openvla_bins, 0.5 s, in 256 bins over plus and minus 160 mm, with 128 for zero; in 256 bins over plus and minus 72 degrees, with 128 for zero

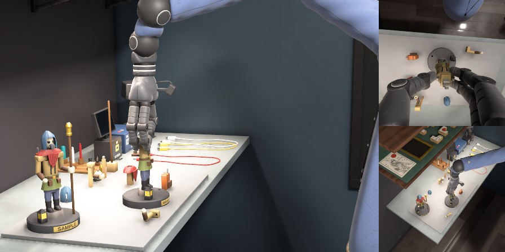R -119 41 1651, 0 99 16, -26 15 -95, 26, tips 0 -23 175, 15 26 177, -15 25 178. Base. Camera 548, -2 -98 -20

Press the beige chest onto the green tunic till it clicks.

128 128 129 128 128 128 56 128 95 144 128 157 139 128 157 139 128 128 128
